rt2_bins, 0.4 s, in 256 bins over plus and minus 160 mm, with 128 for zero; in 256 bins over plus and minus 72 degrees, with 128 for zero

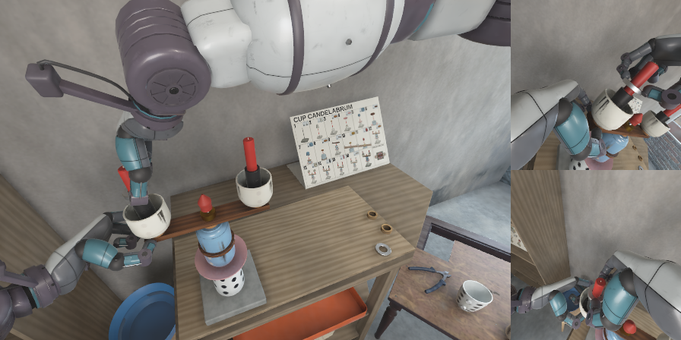R 753 160 405, -4 37 -93, 99 -13 -9, 20, tips 24 30 133, 25 85 135, 9 56 78. L 753 164 290, -28 -89 -37, -95 30 0, 19, tips 25 -30 133, 26 -85 135, 9 -55 78. Camera 374 142 652, 69 -41 -59, -57 -82 -10

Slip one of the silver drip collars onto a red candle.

0 128 128 122 128 128 128 244 128 128 128 128 128 128 128 128 128 128 128 128 128 128 128 245 128 128 128 128 128 128 128 128 128
